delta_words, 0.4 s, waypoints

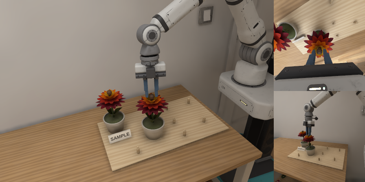R 24 424 656, 0 98 -18, 100 0 0, 26. Camera 1449, -4 53 85, 100 8 0

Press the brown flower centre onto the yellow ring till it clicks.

R up 47 away 6 tipaway 0
